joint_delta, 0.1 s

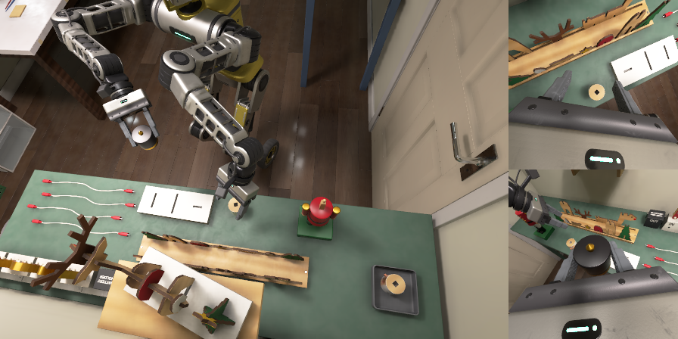R joints 109 9 -89 88 83 -43 32, 489 177 293, 43 71 -55, 86 -52 0, 56. L joints 116 -6 107 90 94 79 85, 504 458 174, 49 -10 -87, -21 -98 0, 76. Torso joints 326. Base. Camera 621 714 941, -29 -30 -91, -55 83 -10

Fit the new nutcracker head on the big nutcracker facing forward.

R500500500500500500500486 L490513546597566502331500
